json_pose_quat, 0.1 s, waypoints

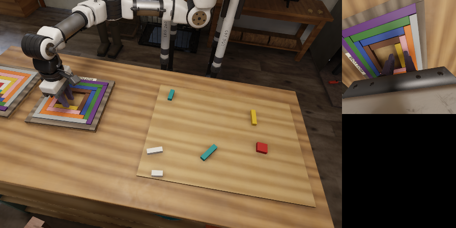R 700 -409 64, 0 1 -100, 100 1 0, 26. Base. Camera 1125 13 641, -61 -6 -79, -17 98 6
{"arm": {"position": [0.700, -0.409, 0.064], "rotation": [0.004, -0.705, -0.709, -0.004], "gripper": 0.026}, "base": [0.000, 0.000, 0.000]}

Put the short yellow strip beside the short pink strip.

{"arm": {"position": [0.688, -0.339, 0.081], "rotation": [0.004, -0.760, -0.650, -0.001], "gripper": 0.031}}
